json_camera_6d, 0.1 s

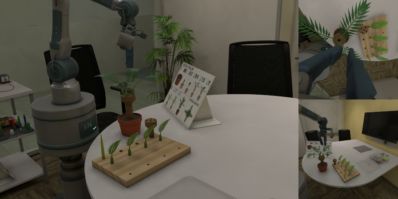R -90 -161 1436, 1 96 29, 12 28 -95, 17. Base. Camera 652, -5 -95 -31
{"arm": {"position": [-0.090, -0.161, 1.436], "rotation": [0.993, -0.041, 0.108, 0.115, 0.283, -0.952], "gripper": 0.017}, "base": [0.000, 0.000, 0.000]}

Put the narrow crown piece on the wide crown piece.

{"arm": {"position": [-0.059, -0.161, 1.394], "rotation": [0.976, -0.083, 0.203, 0.218, 0.273, -0.937], "gripper": 0.017}, "base": [0.000, 0.000, 0.000]}
